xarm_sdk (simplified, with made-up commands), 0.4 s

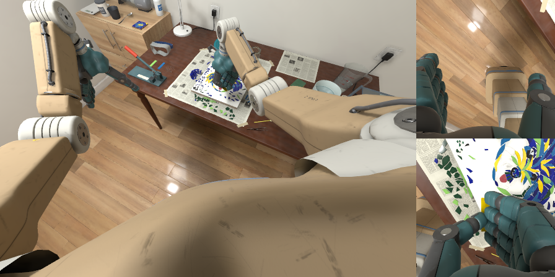R 658 -294 138, 2 -3 -100, 38 -92 3, 0, tips 0 -9 179, 43 8 183, 14 9 183, -14 9 183, -43 8 183. L 654 242 243, 0 0 -100, 0 -100 0, 156, tips 0 97 180, 43 -93 183, 14 -93 183, -14 -93 183, -43 -93 183. Camera 85 -20 702, 42 -14 -90, -31 -95 0
right.set_servo_cartesian([657.9, -293.7, 138.1, 178.0, -0.5, 22.5])
right.set_gripper_position(0)
right.move_thumb(0.0, -9.3, 179.0)
right.move_index(42.7, 8.5, 183.3)
right.move_middle(14.2, 8.5, 183.3)
right.move_ring(-14.2, 8.5, 183.3)
right.move_little(-42.7, 8.5, 183.3)
left.set_servo_cartesian([653.5, 241.7, 243.3, -179.8, 0.1, 0.0])
left.set_gripper_position(850)
left.move_thumb(0.0, 96.6, 180.2)
left.move_index(42.7, -93.4, 183.4)
left.move_middle(14.2, -93.4, 183.4)
left.move_ring(-14.2, -93.4, 183.4)
left.move_little(-42.7, -93.4, 183.4)

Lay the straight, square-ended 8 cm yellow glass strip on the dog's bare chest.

right.set_servo_cartesian([715.8, -271.6, 156.8, 177.0, -0.3, 42.1])
right.move_thumb(0.0, 15.4, 165.1)
right.move_index(42.7, -1.6, 179.0)
right.move_middle(14.2, -2.5, 178.7)
right.move_ring(-14.2, -2.5, 178.7)
right.move_little(-42.7, -1.6, 179.0)
left.set_servo_cartesian([653.7, 242.1, 243.0, -179.9, 0.1, 0.0])
